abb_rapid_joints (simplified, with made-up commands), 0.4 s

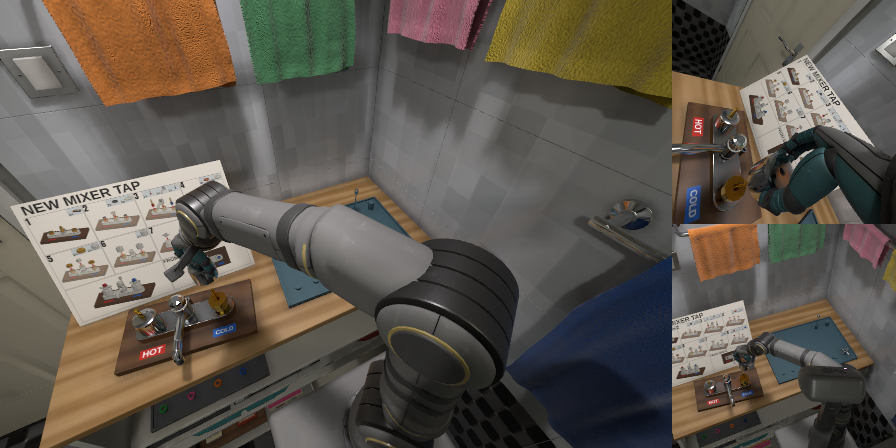R joints -42 -6 -13 111 -1 38 -1, 422 218 197, 0 -1 -100, 86 51 0, 42, tips 12 11 104, 21 65 105, 5 65 105. Torso joints 467. Base. Camera 13 123 623, 65 -32 -69, -45 -90 0
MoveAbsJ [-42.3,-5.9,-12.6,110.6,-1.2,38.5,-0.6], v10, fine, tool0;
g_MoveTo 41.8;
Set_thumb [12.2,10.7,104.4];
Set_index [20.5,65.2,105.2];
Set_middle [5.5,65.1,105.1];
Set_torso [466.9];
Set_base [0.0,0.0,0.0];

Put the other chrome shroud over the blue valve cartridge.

MoveAbsJ [-42.5,-4.1,-13.0,110.6,0.7,36.3,-2.5], v40, fine, tool0;
g_MoveTo 26.8;
Set_thumb [13.1,28.5,101.5];
Set_index [19.7,57.2,104.1];
Set_middle [5.3,56.9,102.4];
Set_base [0.0,0.1,0.0];
